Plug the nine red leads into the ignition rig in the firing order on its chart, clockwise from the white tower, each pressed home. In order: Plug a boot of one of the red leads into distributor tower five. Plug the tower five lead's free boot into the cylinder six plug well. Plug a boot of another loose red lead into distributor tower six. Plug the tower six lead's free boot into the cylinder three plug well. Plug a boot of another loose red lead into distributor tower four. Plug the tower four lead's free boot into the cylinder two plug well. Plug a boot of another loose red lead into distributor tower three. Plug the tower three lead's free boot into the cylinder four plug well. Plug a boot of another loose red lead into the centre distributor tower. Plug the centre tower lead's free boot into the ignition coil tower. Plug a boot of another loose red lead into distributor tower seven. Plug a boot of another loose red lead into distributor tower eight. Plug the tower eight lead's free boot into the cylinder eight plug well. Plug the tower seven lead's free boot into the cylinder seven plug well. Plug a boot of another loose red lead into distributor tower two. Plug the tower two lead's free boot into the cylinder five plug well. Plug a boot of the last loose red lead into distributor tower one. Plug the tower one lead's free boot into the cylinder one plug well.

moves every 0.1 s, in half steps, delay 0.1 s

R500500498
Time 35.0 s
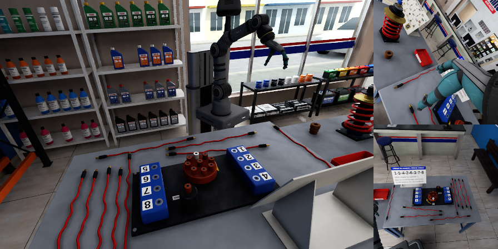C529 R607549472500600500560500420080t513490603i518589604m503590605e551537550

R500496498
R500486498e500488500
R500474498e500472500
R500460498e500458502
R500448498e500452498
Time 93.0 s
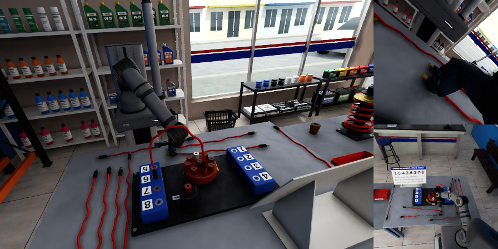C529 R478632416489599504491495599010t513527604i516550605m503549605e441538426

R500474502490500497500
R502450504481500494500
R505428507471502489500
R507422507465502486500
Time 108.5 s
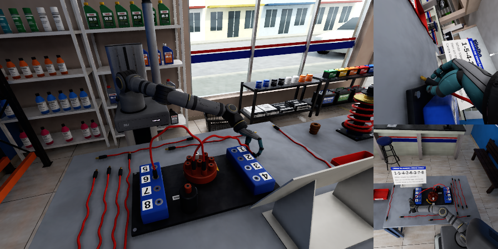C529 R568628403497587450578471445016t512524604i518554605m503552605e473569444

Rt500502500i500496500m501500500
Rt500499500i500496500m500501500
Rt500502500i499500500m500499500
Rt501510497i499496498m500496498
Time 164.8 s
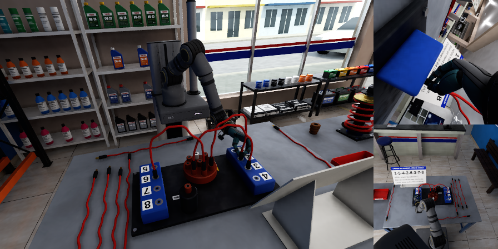C529 R550615389476533408596492472007t513529604i521547605m503552604e506527451

R491502491512498483500t501510497i496492497m500497500
R491506491502500482500t501505498i497495498m500499500
R491512491498500486500i499495498
R491514491t503506498
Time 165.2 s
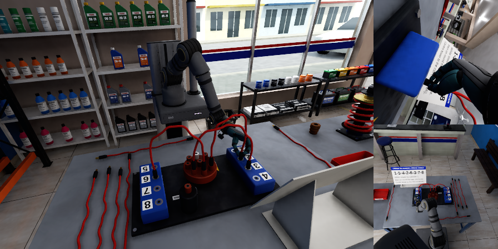C529 R549615388481540410595485473009t511529604i518548606m503553605e503526450

R491516493500502496500
R491518493500502498500t505507499i500493498m501496499
R492516495t505508498i500491497
R494512497
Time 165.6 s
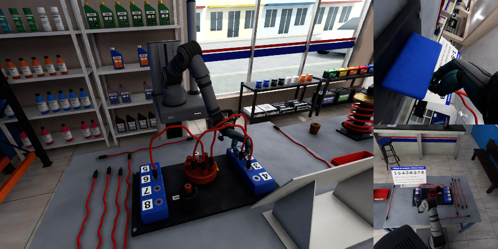C529 R549616388482540410594480473010t511529603i518549606m503554605e503528448

R498510496504500504500t505509497i499489496m500494497
R500510496505500511500t506510497i499488496m500493497
R499508494506500515500
R497506492506500515500t506512496
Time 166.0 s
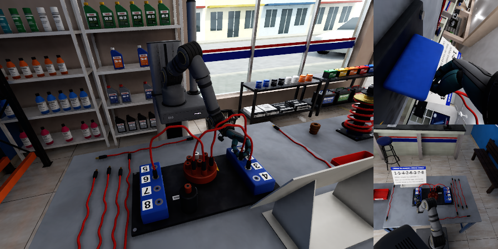C529 R549617389481539410595482473009t510529603i518548606m504553605e503528449

R497506492505500511500
hold
hold
hold
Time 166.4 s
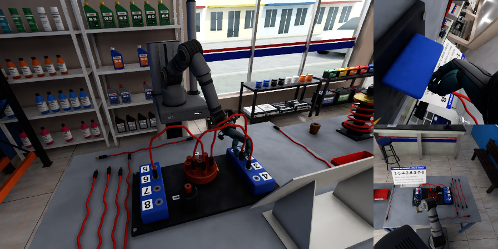C529 R550617388479540411596489473009t512528604i518547606m504552605e504527450

R497502494505500511500
R499498492508500521500t505510497i499492497m500497499
Rt501503499i499497499m500499500
Rt499500500i500501500m500501500
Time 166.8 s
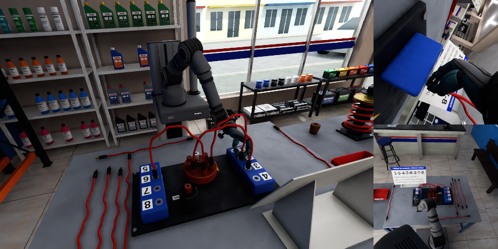C529 R550616388476541412596498472009t513528604i518548606m504551604e504525451

Rt498499500m500502500
Rt499499500i500502500m500503500
Rt499498500i500502500m500504500
Rt499495500i500508500m500506501
R496500496500500502500t500492500i500513499m500506500
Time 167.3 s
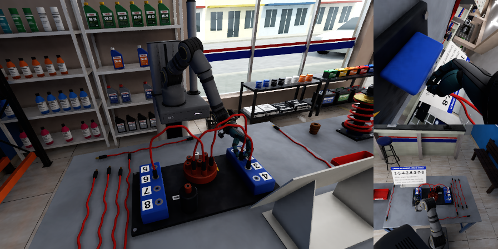C529 R550616388475541412596499472014t512525604i518550606m504554605e504525452

Ri499513499m500503500
Rt501497500i499510499
R500496502t501500500i500502500
R504484519i500497500
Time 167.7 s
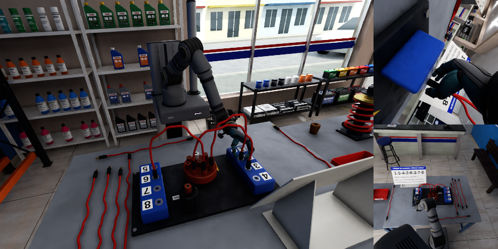C529 R549617387475541412596500472030t512518604i518563605m504559605e504525452

R510470537m500501500
R514452554
R516442558
R514442554
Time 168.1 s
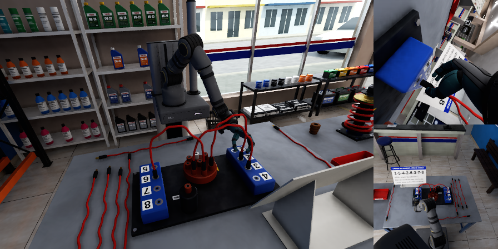C529 R551612393475541412596500473029t513519604i518561605m504560605e504520456

R511450543
R507468525
R501486510500502500500
R500496500
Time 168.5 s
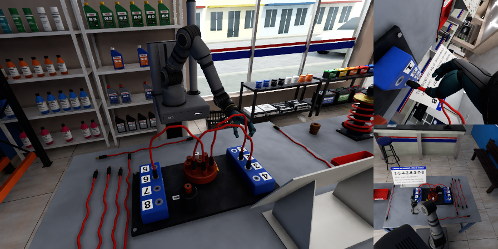C529 R553602402475541412596500473029t513519604i518560605m504560605e503513463

hold
hold
hold
hold
R498480518
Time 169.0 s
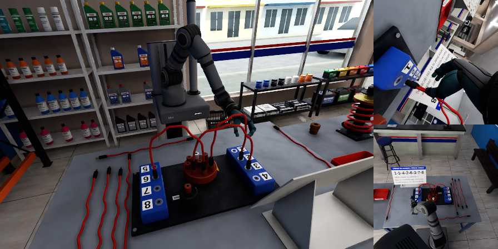C529 R554602402474541412596500472029t513519604i518560605m504560605e503512464

R496456536
R495428548
R493410548
R492398539
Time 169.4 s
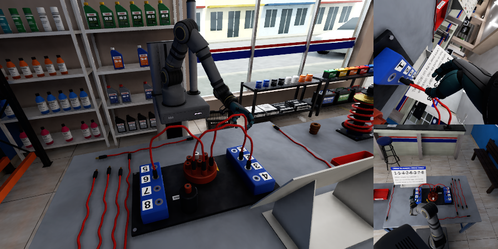C529 R553593408475541412596500472029t513519604i518560605m504560605e500507470

R490392533
R489390525
R490390519
R491396513
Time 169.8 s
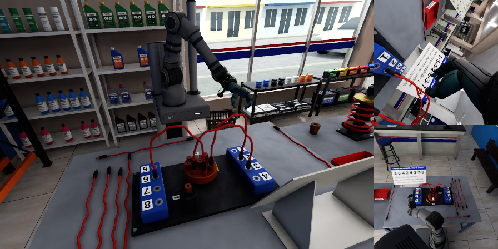C529 R552573415475541412596500472029t513519604i518560605m504560605e489498488

R491404509
R493418505
R494436501
R496462500
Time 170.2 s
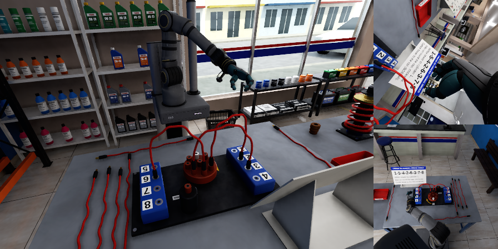C529 R550556417474541412596500472029t513519604i518560605m504560605e480496501

hold
hold
hold
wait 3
R498500496
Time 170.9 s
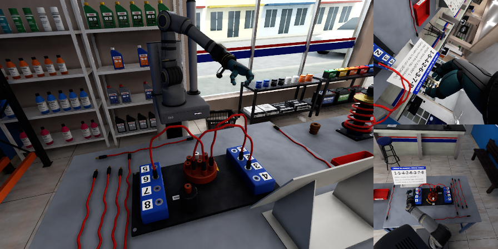C529 R550553417474541412596500472029t513519604i518560605m504560605e479496504

hold
hold
R498500498
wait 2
B497497500
B489489500
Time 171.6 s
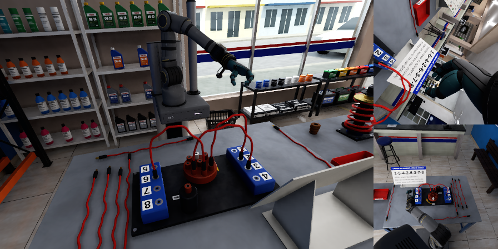C529 R550553416474541412596500472029t513519604i518560605m504560605e479496504

B478479500
B468469500
B463464499
B462463499
